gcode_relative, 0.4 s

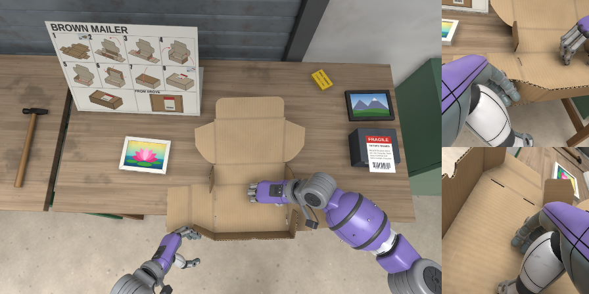R 556 0 868, 0 -2 -100, 16 99 -2, 50, tips 15 14 125, 21 81 126, 4 79 125, -13 80 121. L 418 210 897, -6 -65 -76, -99 -3 11, 49, tips 15 -14 124, 21 -79 126, 4 -79 125, -13 -80 121. Base. Camera 444 139 1784, 30 0 -95, -1 -100 0

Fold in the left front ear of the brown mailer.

T1 G91 G1 X0.0 Y0.0 Z0.0 A0.0 B0.0 C0.0 S52.8
T1 M100 (index) -0.6 -1.0 0.4
T2 G91 G1 X30.8 Y-28.7 Z12.6 A3.9 B-0.8 C-3.2 S49.7
